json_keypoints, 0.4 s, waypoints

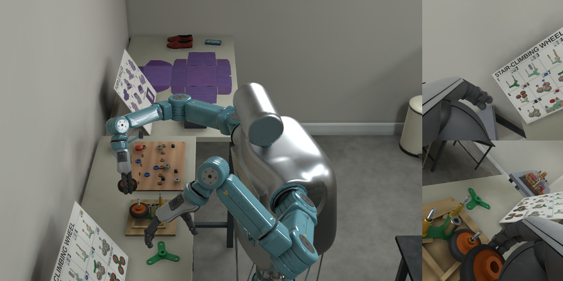R 499 -288 112, 0 -1 -100, 12 99 -1, 65, tips 15 6 125, 24 86 125, 7 87 125. L 464 327 422, 0 0 -100, -100 0 0, 96, tips 15 12 123, 21 -106 124, 4 -106 125. Base. Camera 668 1327 1437, -24 -78 -58, -96 29 0
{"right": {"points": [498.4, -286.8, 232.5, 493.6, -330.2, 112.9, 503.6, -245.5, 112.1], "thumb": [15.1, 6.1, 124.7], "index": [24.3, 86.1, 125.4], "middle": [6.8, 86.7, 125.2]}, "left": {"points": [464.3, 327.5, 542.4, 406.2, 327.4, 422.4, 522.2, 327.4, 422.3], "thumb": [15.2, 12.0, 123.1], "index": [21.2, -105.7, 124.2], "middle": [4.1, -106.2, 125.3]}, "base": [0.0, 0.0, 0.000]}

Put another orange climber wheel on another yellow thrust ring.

{"right": {"points": [385.8, -239.9, 253.7, 388.4, -275.6, 133.8, 381.9, -205.2, 133.6], "thumb": [16.3, 33.9, 121.4], "index": [23.0, 71.7, 124.4], "middle": [6.5, 72.0, 123.1]}, "left": {"points": [463.8, 327.6, 542.8, 405.7, 327.5, 422.8, 521.7, 327.6, 422.8]}, "base": [0.0, -0.1, 0.000]}
